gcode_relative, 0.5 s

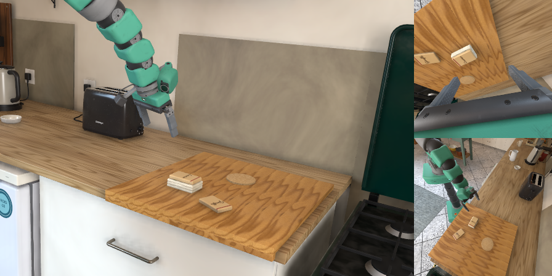R 611 215 1117, 34 29 -89, -56 83 6, 110. Camera 438 -931 1387, 26 93 -25, 97 -24 9

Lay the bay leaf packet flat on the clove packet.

G91 G1 X65.3 Y-28.6 Z-67.8 A2.1 B-7.3 C8.5 S110.0
